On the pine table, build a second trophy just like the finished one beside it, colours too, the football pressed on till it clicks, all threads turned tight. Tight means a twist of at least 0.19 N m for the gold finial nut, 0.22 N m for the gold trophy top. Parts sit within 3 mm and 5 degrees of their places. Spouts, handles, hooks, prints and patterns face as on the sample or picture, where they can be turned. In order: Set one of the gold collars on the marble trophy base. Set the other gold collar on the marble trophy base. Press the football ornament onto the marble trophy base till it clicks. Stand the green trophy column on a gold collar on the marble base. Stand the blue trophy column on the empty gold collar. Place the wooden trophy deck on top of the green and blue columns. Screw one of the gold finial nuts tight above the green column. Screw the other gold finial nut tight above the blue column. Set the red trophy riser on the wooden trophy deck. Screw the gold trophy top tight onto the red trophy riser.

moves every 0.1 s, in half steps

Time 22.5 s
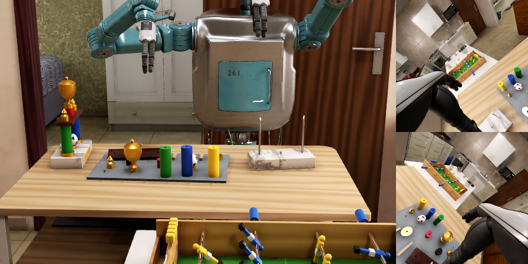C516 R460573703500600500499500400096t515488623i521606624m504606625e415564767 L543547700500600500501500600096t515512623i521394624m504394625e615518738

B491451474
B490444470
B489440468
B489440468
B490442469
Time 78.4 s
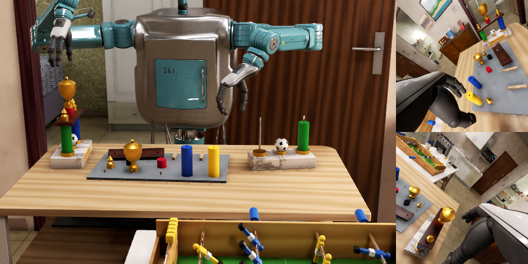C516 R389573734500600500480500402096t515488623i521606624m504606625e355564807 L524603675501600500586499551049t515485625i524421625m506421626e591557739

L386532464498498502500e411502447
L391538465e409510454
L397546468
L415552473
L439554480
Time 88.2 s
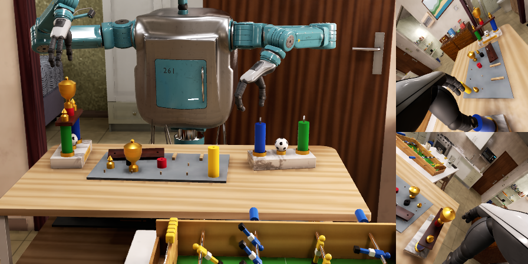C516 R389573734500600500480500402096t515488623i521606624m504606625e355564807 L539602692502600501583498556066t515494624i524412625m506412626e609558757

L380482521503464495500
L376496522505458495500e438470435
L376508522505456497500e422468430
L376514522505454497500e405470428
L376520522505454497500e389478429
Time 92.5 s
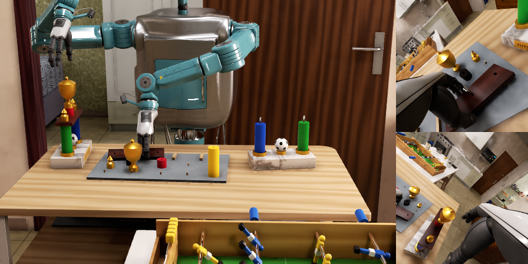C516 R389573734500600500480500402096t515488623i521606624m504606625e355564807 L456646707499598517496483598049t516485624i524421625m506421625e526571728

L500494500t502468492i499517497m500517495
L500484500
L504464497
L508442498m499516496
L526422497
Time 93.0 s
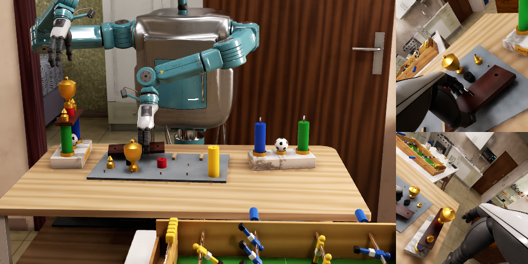C516 R389573734500600500480500402096t515488623i521606624m504606625e355564807 L457639706499598517496483598048t516485624i524422625m506422625e528567727

L552410493496500501500e554438487
L578412490494498499500e577436488
L596420488494498499500e597442494
L606432488494498499500e606454501
L612440487492498500500e614462509
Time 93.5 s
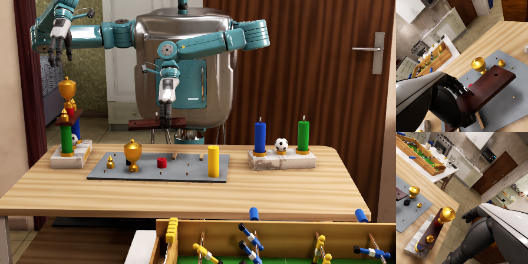C516 R389573734500600500480500402096t515488623i521606624m504606625e355564807 L477617704498599512495488599048t516485624i524422625m506422625e549552725

L618452486493498497500e612470518
L620456486493498497500e614476528
L622464487492496500500e620484538
L623468485492498500500e614492548
L623472485491498498500e616500558
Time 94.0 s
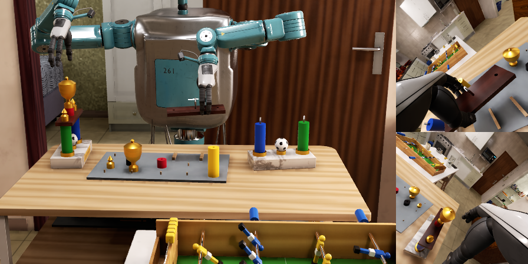C516 R389573734500600500480500402096t515488623i521606624m504606625e355564807 L509606700498600504493496600048t516485624i524422625m506422625e580547734

L624476487491498498500e607508566
L624480487493498497500e603516575
L626484486494498499500e596522580
L626486486492496500500e588528588
L626492486491496498500e576534592
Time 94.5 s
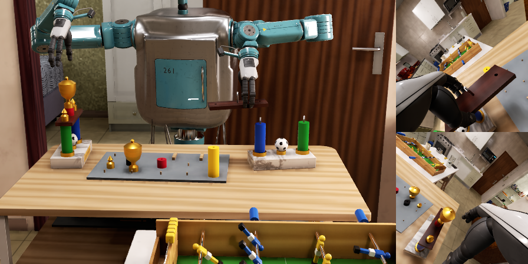C516 R389573734500600500480500402096t515488623i521606624m504606625e355564807 L542601697499600497491503600048t516485624i524422625m506422625e607552755

L623498485491498498500
L620504486494498499500
L606514488
L582524491
L552528493498500498500
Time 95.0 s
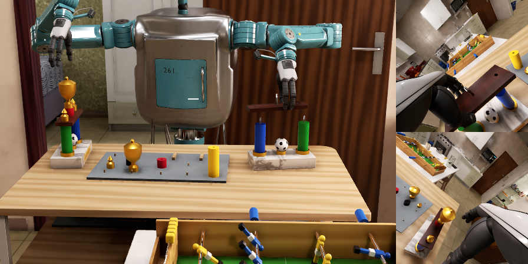C516 R389573734500600500480500402096t515488623i521606624m504606625e355564807 L570604693500600492490507599048t516485624i524422625m506422625e618560775

L524526497
L506518499
L500510500
L498502500
hold
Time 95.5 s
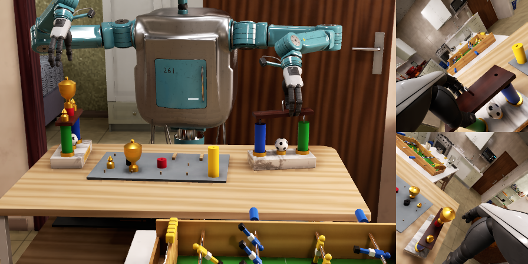C516 R389573734500600500480500402096t515488623i521606624m504606625e355564807 L573608693501600492490508599048t516485624i524422625m506422625e619562777

hold
L500500500500500502500
L502502500501500506500
L502504500502502508500
L500506500501502506500
L500510500
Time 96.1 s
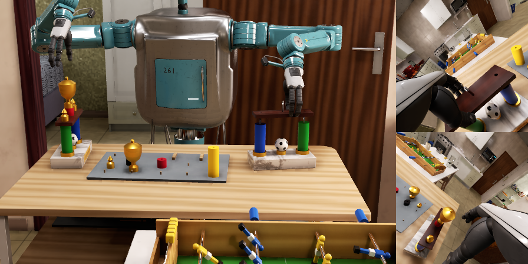C516 R389573734500600500480500402096t515488623i521606624m504606625e355564807 L573609693497600492490507599048t516485624i524422625m506422625e619562778

L500512500
L500512500
L500510500
L500510500
L500510500
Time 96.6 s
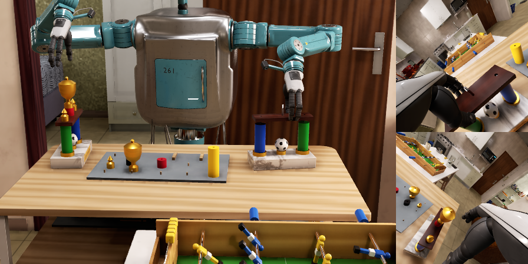C516 R389573734500600500480500402096t515488623i521606624m504606625e355564807 L573612693496600492490507599048t516485624i524422625m506422625e619562778

L500510500
L500510500
L500510500
L500510500
L500510500
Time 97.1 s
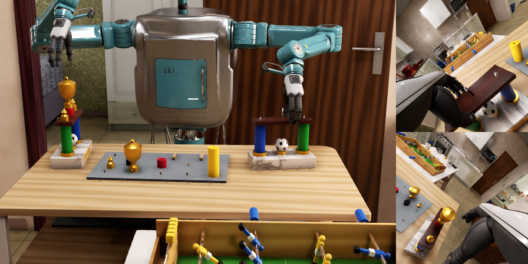C516 R389573734500600500480500402096t515488623i521606624m504606625e355564807 L573615693496600493490507599048t515485624i524422625m506422625e619563778

hold
L500500500
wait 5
Lt503475495i498513498m500512498
Lt501492499i499504499m500504499
Lt500501500i500499500m500499500
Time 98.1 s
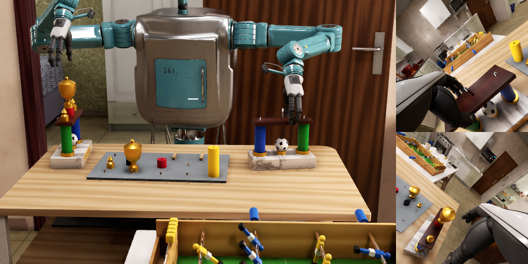C516 R389573734500600500480500402096t515488623i521606624m504606625e355564807 L573615693496600492490507599050t516486624i524421625m506421625e619563778

Lt500501500m500499500
Lt500501500i500498500m500498500
Lt500501500i500498500m500498500
Lt500503500i500496500m500496500
Li500497500m500497500
L500498500t500505500m500497500
L500484500t500506500i500496500m500495500
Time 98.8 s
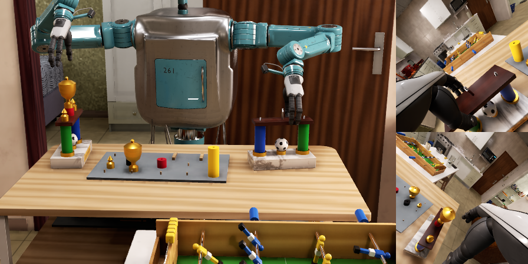C516 R389573734500600500480500402096t515488623i521606624m504606625e355564807 L573615693496600492490507599059t515490625i524416625m506416625e619563778

L500466500m500496500
L500444500t500502500
L496430499t500497500i500504500m500503500
L476436495500496500500t500491500i500510500m500509500
L452452485502488500500t500488500i500512500m500512500
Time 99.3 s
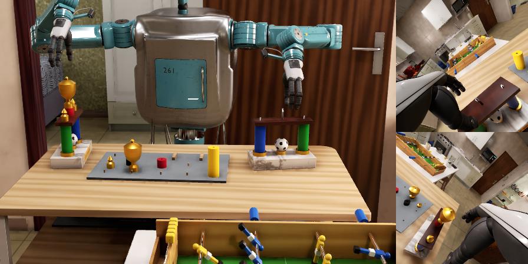C516 R389573734500600500480500402096t515488623i521606624m504606625e355564807 L572601693496600492489507599060t515491625i524417625m506416625e619561776

L419478476504470499500t500489500i500505500m500506500
L394500469504454499500t500497500i500504500m500505500e427454372
L383518465504442497500t500497500
L384528465504436497500t500495499i499504499m500504499
L385540469504436499500t500499500i500501500m500501500
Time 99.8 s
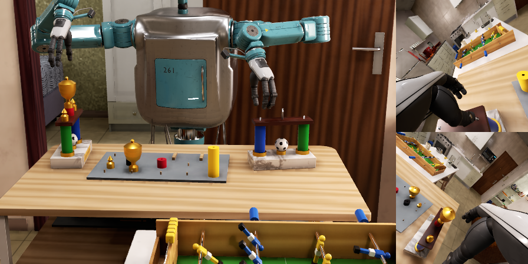C516 R389573734500600500480500402096t515488623i521606624m504606625e355564807 L546601685500600495450504586040t515481624i524426625m506425625e598551745

L387548468504436501500t500494499i500503500m500503500e349502401
L392558469502436502500t500501500i500499500m500500501
L400568472502436502500i500499500
L414578477502442502500
L430582480502450502500m500499500
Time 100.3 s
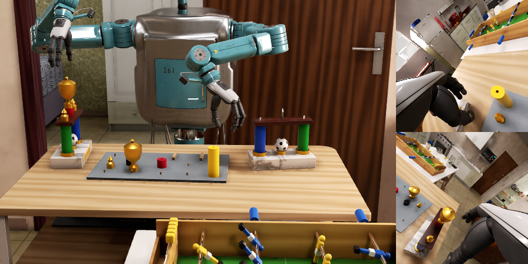C516 R389573734500600500480500402096t515488623i521606624m504606625e355564807 L520618677501600500411501545039t515480624i524426625m506426626e558559725

L454578487500464502500
L474568493500480502500
L489548496e474522501
L498530498498498500500
L500514500
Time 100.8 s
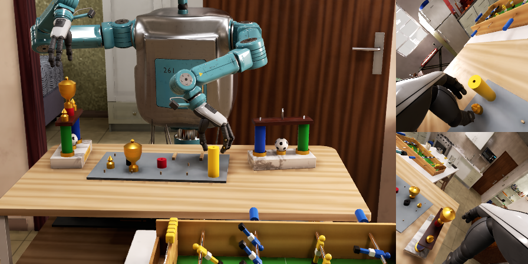C516 R389573734500600500480500402096t515488623i521606624m504606625e355564807 L513633675500600501404500528040t515480624i524426625m506426626e545568725

hold
hold
hold
L500518498
L500536498500502500500
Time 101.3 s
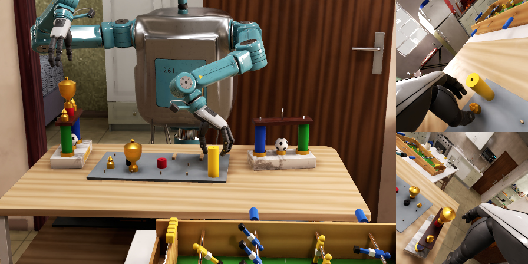C516 R389573734500600500480500402096t515488623i521606624m504606625e355564807 L513636675500600500404500528040t515480624i524426625m506426626e544569725

L500550500
L502552500
L502544500
L500528500
L498512500
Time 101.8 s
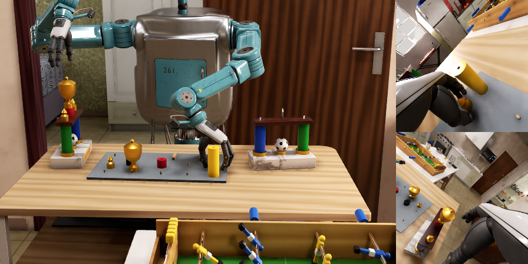C516 R389573734500600500480500402096t515488623i521606624m504606625e355564807 L513646675500600500404500529040t515480624i524426625m506426626e542576726

hold
L500500500
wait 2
Lt500495500i500504500m500505499
Lm500505499
Li500504500m500505500
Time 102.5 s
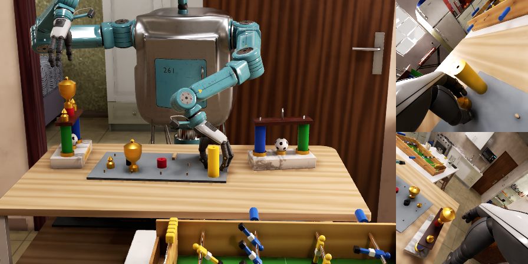C516 R389573734500600500480500402096t515488623i521606624m504606625e355564807 L513647675500600500404500529032t516476624i524429625m506430625e542576726

Lt500497500i500504500m500504500
Lt500497500i500504500m500504500
Lt500497500i500504500m500505500
Lt499497500i500504500m500504500
Lt499496500i500504500m500504500
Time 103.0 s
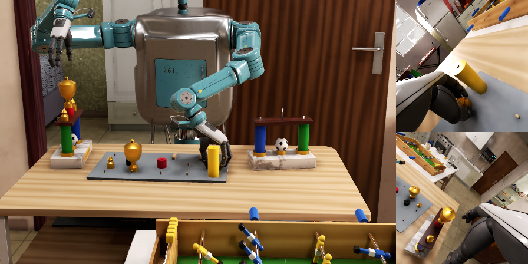C516 R389573734500600500480500402096t515488623i521606624m504606625e355564807 L513646675500600500404500529022t515472624i524435625m506436625e542576726

Li500504500m500504500
Lt500501500i500504500m501500500
Li500504500m500499500
Lt500497499i499500500m500502499
Lt501490498i499501499m500505499
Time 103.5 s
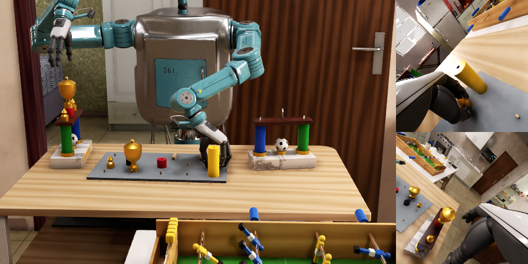C516 R389573734500600500480500402096t515488623i521606624m504606625e355564807 L513646675500600500404500529020t515472624i523438625m506437625e542576726

Lt501489498i499502499
L500494500t501492498
L500482500t500491498i500504499m499505498
L502460502t500490497m499506497
L506434501e521458494
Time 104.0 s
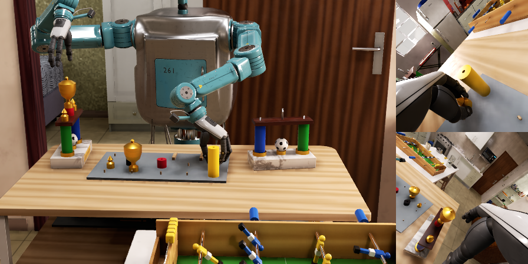C516 R389573734500600500480500402096t515488623i521606624m504606625e355564807 L513641675500600500404500529017t515470624i524438625m506437625e543574725

L519408502500504500500i499505499m500506498e539442492
L535390509500506500500e560432496
L556386513500508500500t500489497m500507497e574416503
L573392518502510500500t501487497i499505498m500508497e585404515
L590404522502510500500t501486497i499506498e598410529
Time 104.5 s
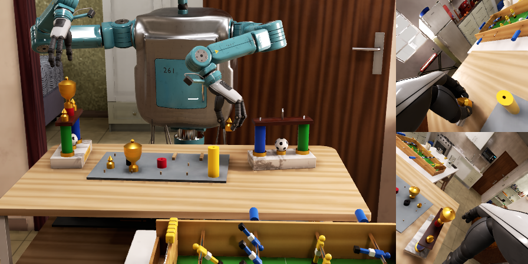C516 R389573734500600500480500402096t515488623i521606624m504606625e355564807 L526613678500600500407500536017t515470624i524439625m506438625e560554726

L602418528502510500500t501485496m500509497e602420540
L612432530502510500500e612446550
L619444531502510500500e615472560
L625456529500510500500e614492568
L627470531502510500500e610502577
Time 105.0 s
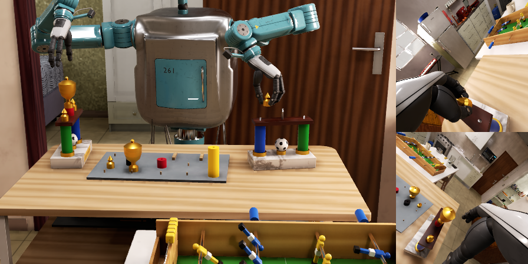C516 R389573734500600500480500402096t515488623i521606624m504606625e355564807 L557598687499600500410500545016t515470624i524439625m507438626e589542740

L627488533502510500500
L623504532500508500500
L606526527500506500500
L575546519500504498500
L543550511
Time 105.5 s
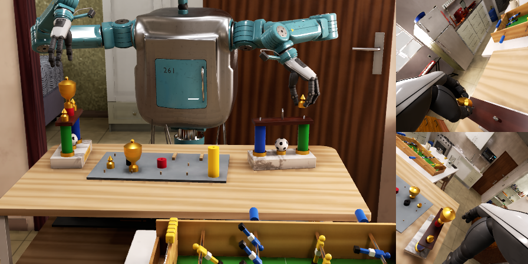C516 R389573734500600500480500402096t515488623i521606624m504606625e355564807 L583603694500600500413500550016t515470624i524439625m507438626e610551760

L517540505
L504524501500500500500
L500512500
hold
hold
hold
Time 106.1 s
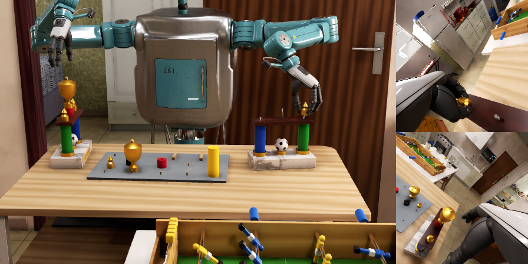C516 R389573734500600500480500402096t515488623i521606624m504606625e355564807 L584608694500600500414500550016t515470624i524439625m507438626e611553761

L498500498502500498500
L498502498501500496500
L498506498501500494500
L500508500
L500510500
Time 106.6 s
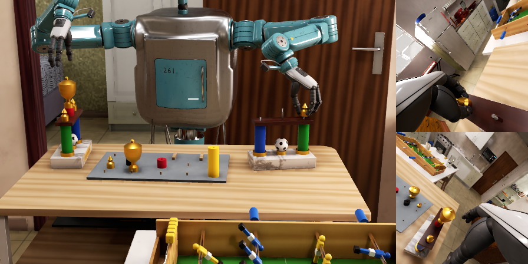C516 R389573734500600500480500402096t515488623i521606624m504606625e355564807 L584609694503600501414502550016t515470624i524439625m507438626e610553760

L500510500
L500512500
L500512500
L500500500
hold
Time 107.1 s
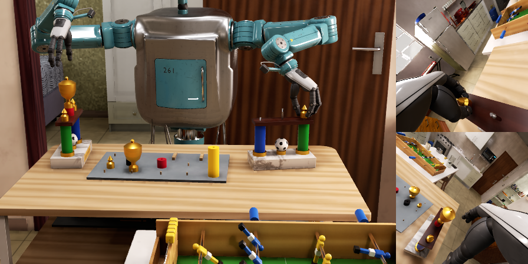C516 R389573734500600500480500402096t515488623i521606624m504606625e355564807 L584610694503600501414502550016t515470624i524439625m507438626e610553759

Lt500486495m499509495
hold
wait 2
L502500500501516504500
L502500500499536506500t501479493i499508497m500512495
L502500500499570504500t501477493i499509497
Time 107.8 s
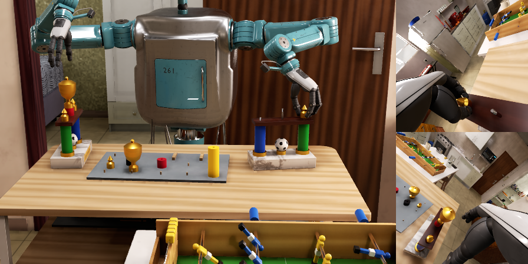C516 R389573734500600500480500402096t515488623i521606624m504606625e355564807 L584610694501600501420500560016t515470624i524440625m506438625e613555763

L500500500500598502500t501477492m500513495
L500500500500610502500
L500500500500610500500t501477492m499513494
L500500500500604500500
L500500500500598500500
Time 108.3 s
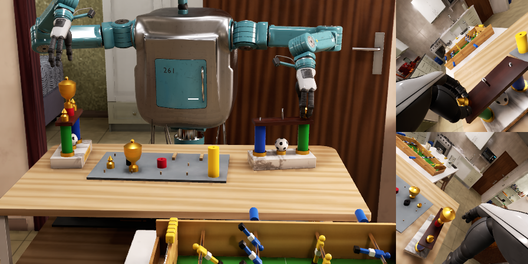C516 R389573734500600500480500402096t515488623i521606624m504606625e355564807 L584610694500600501500499600015t515469624i524440625m506438625e620563781

L500500500500594502500
L500500500500594500500
L500500500500596500500
L500500500500600500500
Re500500498 L500500500500604500500e474470432
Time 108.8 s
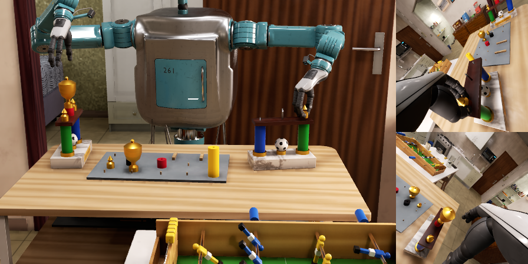C516 R389573734500600500480500402096t515488623i521606624m504606625e355564807 L584610694500600501576499565015t515469624i524440625m506439625e619561776

L500500500500610500500
L500500500500616500500
L500500500500618500500
L500500500502620500500e419482396
L500500500502620498500
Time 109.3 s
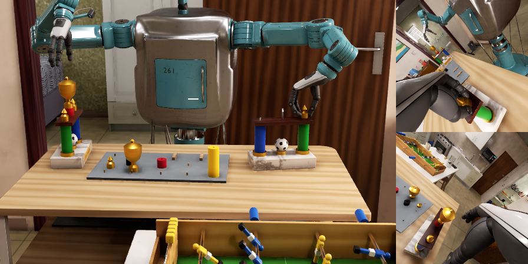C516 R389573734500600500480500402096t515488623i521606624m504606625e355564807 L584610694499600499595501469015t515469624i525439625m506438625e605555752

L500500500502620498500
L500500502502620498500e423498434
L500500500502620498500t500479493m500512495e433484453
L500500500502600498500t500490497i499505499m500506498
L500500500502568498500t500501500i500499500m499500500e475480489
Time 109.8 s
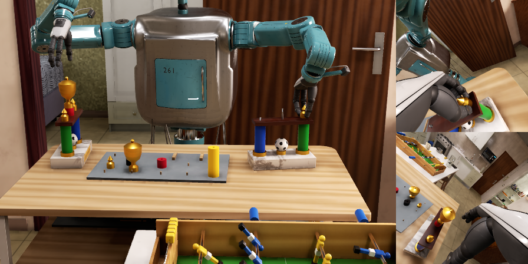C516 R389573734500600500480500402096t515488623i521606624m504606625e355564807 L584610694499600500524500403015t516469624i525439625m506438625e588553737

L500500502501526496500m500499500
L500500502501484496500t500501500i500498500m500498500
L500500502502440498500t499501500i500498500m500498500
L502500500500404500500t500502500i500497500m500497500
L502502502500384500500e559508541
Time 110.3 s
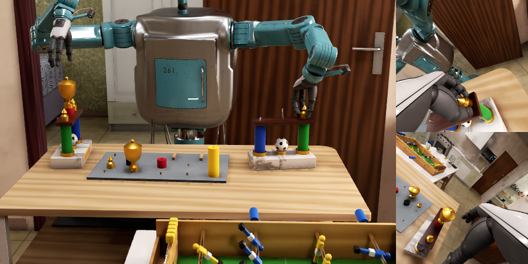C516 R389573734500600500480500402096t515488623i521606624m504606625e355564807 L584610694500600500548500412022t515472624i525436625m506435625e591553739

L500500502500378500500
L498498502500376500500i500498500
L500498500500376500500i499499500
L500500500500376500500t499500500i499499500
L498500500498376500500
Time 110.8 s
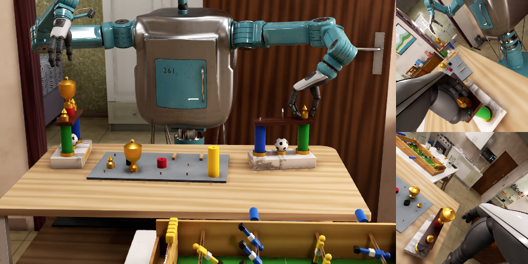C516 R389573734500600500480500402096t515488623i521606624m504606625e355564807 L584611694501600501600499505025t516473624i524434625m506434625e611556761

L498498500498384500500
L498498500498394500500
L498498498498400500500
L498498498498402500500m501499500
L498498500498404500500
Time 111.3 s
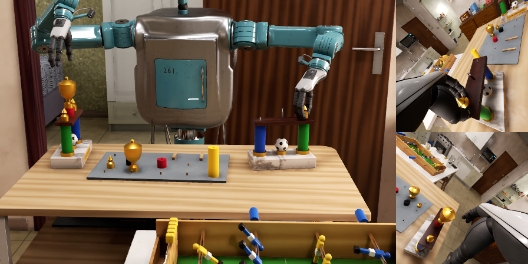C516 R389573734500600500480500402096t515488623i521606624m504606625e355564807 L584610694501600501553498585025t515473624i524434625m506434625e620563781

L500500500498404500500
L502502498498402500500
L502500498498400500500
L500500498500392500500
Re500498500 L502498498500386500500e469458421
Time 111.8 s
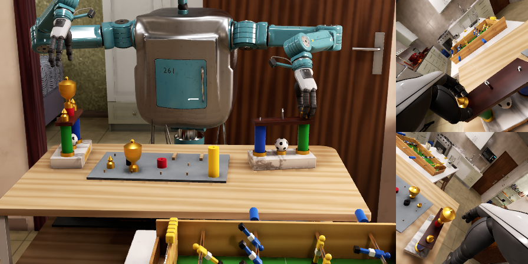C516 R389573734500600500480500402096t515488623i521606624m504606625e355564807 L584610694500600501466499594025t515473624i524434625m507433625e619561776

L502500498500380500500
L504498497500376498500
L500502500500376498500e435460401
L500500500500376498500e428464409
L502500502502376498500
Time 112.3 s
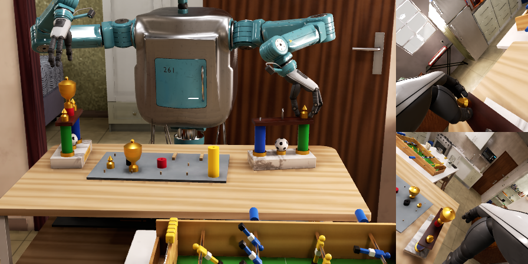C516 R389573734500600500480500402096t515488623i521606624m504606625e355564807 L584610694500600500401500513025t515473624i524434625m507433625e605550753

L502500502502376500500e433492432
L500500500500376500500
L500498500500380498500t500497500i500502500m500502500e449500460
L498500502500414500500t500499500i500505500m500505500
L500498500500452500500
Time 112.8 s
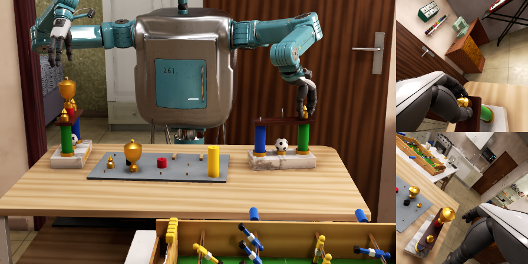C516 R389573734500600500480500402096t515488623i521606624m504606625e355564807 L584610694500600500438500422022t515472624i524435625m507435625e591550740

L500502500500474500500i500505500m500505500e486492491
L498504500502480500500i500505500m499500500e474460491
Re500500500 L500500500500484500500t500499500i500501500m500501500e470452492
L502496498498490500500t501491498i499504498m500504498
Lt502485496i498506497m500507497
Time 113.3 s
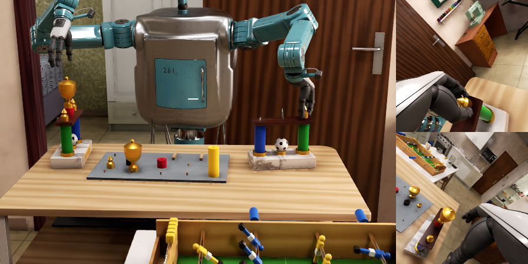C516 R389573734500600500480500402096t515488623i521606624m504606625e355564807 L584610694500600500453500412019t515471624i524439626m507437626e586544738

Lt501488497
Lt502487496i498507498m499508497
Lt502484495i499508497m499509496
hold
Lt502484495i499509497
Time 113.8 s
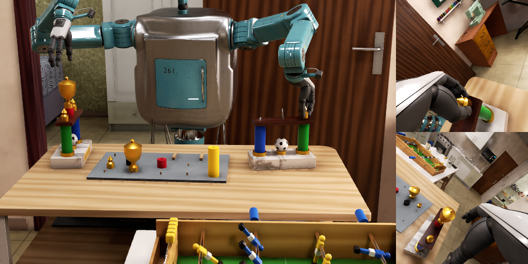C516 R389573734500600500480500402096t515488623i521606624m504606625e355564807 L584610694500600500453500412016t515470624i525440625m506438625e586544738

L500496500
Lt502483495
Lt502482494m500509496
Lm500510496
Lt502481493i498509497
L500498502500504500500t503478492i497511496m500512495
L500498502500520500500
L502496500500544500500
L502498500500578500500t502478492
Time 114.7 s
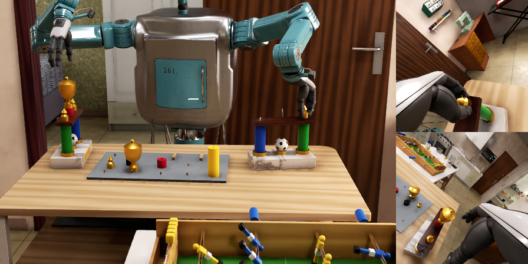C516 R389573734500600500480500402096t515488623i521606624m504606625e355564807 L584610694500600500434500425015t515469624i524440625m506438625e587543739

L502498500500606500500
L502498500500620500500e561502547
L500498500500624500500e578526560
L500498500500624502500e584542570
L500498500500622502500e584556581
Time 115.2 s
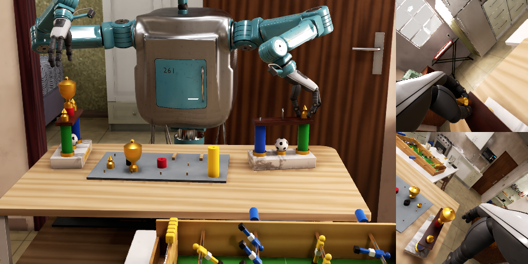C516 R389573734500600500480500402096t515488623i521606624m504606625e355564807 L584610694500600501403499523015t516470624i524440625m506439625e603545752

L500498500498622502500
L500498500498624500500
L500498500498622500500
L500498500500618500500
L500498500500610502500
